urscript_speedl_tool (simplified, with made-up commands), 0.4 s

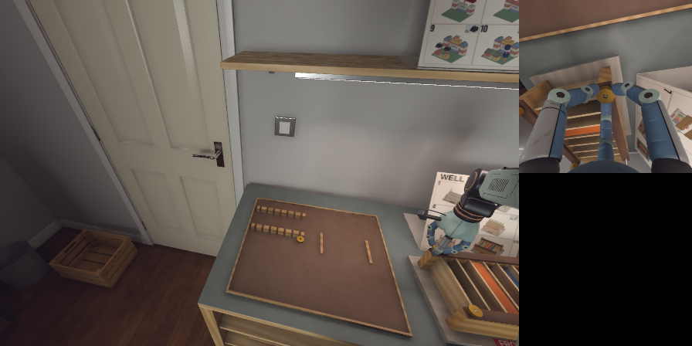R 562 583 379, 0 100 -2, 78 1 62, 22, tips 0 -19 146, 16 9 146, -16 11 146. Base. Camera 1574, 0 60 80, 100 0 0

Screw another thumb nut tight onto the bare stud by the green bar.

speedl(in_tool([0.002, 0.000, 0.001, 0.01, 0.01, 2.03]), a=5)
rq_move(243)
set_thumb([0.000, 0.000, 0.000])
set_index([-0.001, 0.003, 0.000])
set_middle([0.000, 0.000, 0.000])
set_base([0.000, 0.000, 0.000])
